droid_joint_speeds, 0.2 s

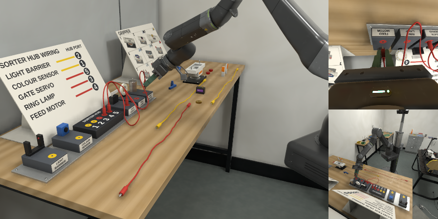R joints -20 59 58 41 27 -56, 773 278 82, 50 50 -71, -71 71 0, 11. Torso joints 460. Base. Camera -293 855 465, 78 -49 -39, -53 -85 0

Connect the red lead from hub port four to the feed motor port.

[0.00, 0.00, 0.01, 0.01, 0.00, -0.01, 1.00, 0.000, 0.000, 0.000, 0.00]
